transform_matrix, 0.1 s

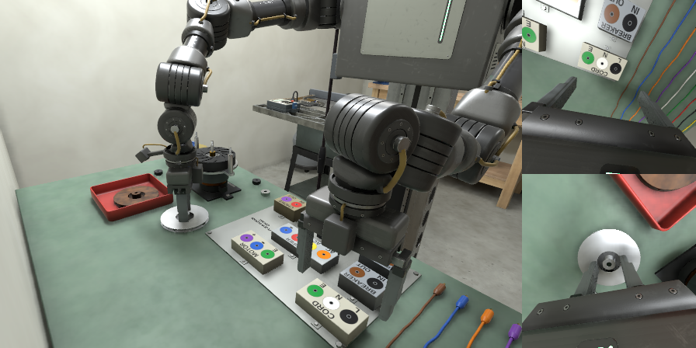R 604 -260 882, 0 0 -100, -67 -74 0, 40. L 641 153 959, 0 0 -100, 0 100 0, 110. Base. Camera 956 278 1253, -69 -60 -40, -67 74 3
right matrix: 0.742 -0.671 0.001 0.604 -0.671 -0.742 0.001 -0.260 0.000 -0.001 -1.000 0.882; gripper: 0.040
left matrix: -1.000 0.000 0.000 0.641 0.000 1.000 0.000 0.153 0.000 0.000 -1.000 0.959; gripper: 0.110
base: 0.000 0.000 0.000

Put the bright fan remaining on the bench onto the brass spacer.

right matrix: 0.742 -0.671 0.001 0.604 -0.671 -0.742 0.002 -0.260 -0.001 -0.002 -1.000 0.882; gripper: 0.000
left matrix: -1.000 0.000 0.000 0.640 0.000 1.000 0.000 0.153 0.000 0.000 -1.000 0.959
